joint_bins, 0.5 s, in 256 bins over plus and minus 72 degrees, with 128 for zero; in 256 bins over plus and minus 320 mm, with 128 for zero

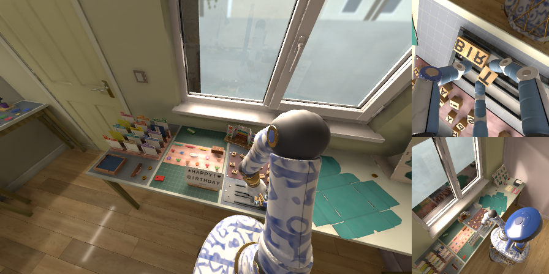R joints -15 26 -2 139 -48 33 -26, 343 -38 826, -3 -44 -90, 9 90 -44, 32, tips 0 -23 146, 21 12 147, -21 12 147. Torso joints 508. Base. Head 13 45. Camera 18 169 1535, 69 16 -71, 22 -97 0

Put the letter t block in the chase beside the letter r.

125 127 126 132 120 124 131 31 128 128 128 128 128 128 128 128 128 128 128 128 128 128 128
